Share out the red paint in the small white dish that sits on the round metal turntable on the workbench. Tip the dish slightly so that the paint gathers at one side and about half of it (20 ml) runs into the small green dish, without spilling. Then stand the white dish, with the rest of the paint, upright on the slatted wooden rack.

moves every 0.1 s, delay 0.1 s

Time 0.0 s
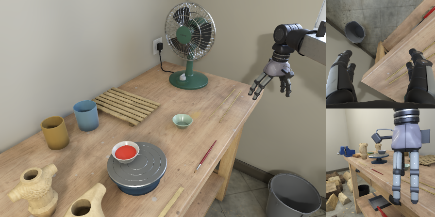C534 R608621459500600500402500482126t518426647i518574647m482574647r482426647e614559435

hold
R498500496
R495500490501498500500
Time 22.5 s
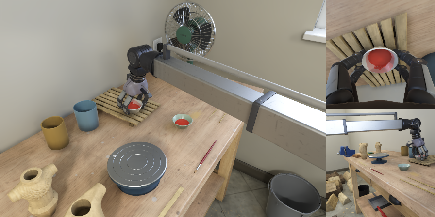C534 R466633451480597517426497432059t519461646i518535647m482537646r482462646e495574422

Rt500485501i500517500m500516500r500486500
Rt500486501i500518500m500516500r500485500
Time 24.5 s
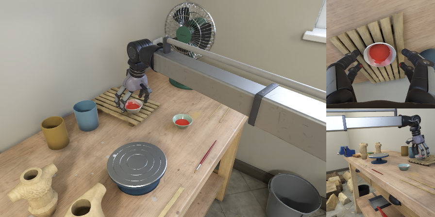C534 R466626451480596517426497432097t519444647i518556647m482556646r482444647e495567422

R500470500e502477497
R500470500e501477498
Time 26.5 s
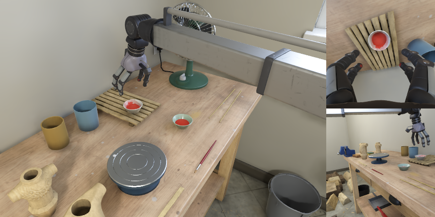C534 R466608451480597517426497432097t519444647i518556647m482556646r482444647e495549422

hold
hold
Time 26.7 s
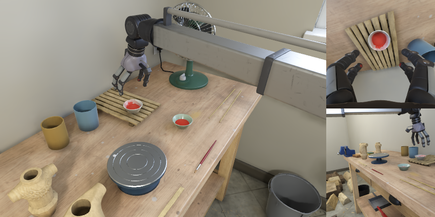C534 R466608451480597517426497432097t519444647i518556647m482556646r482444647e495549422

hold
hold
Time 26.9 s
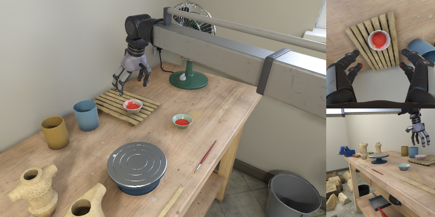C534 R466608451480597517426497432097t519444647i518556647m482556646r482444647e495549422

done
